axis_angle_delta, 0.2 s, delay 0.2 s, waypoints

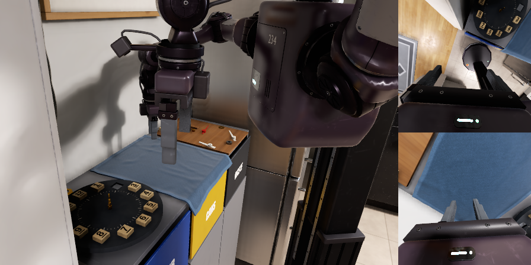R 374 -412 97, 1 0 -100, -19 98 0, 40. L 328 158 342, 0 0 -100, -28 -96 0, 110. Base. Camera 365 605 553, -14 -90 -40, -99 14 5

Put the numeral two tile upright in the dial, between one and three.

right position: -6.1 -9.7 -0.4; rotation: -0.02 0.01 -1.00 12.9
left position: 0.0 0.0 0.0; rotation: -0.31 -0.24 0.92 0.4
base: 0.0 0.0 0.0
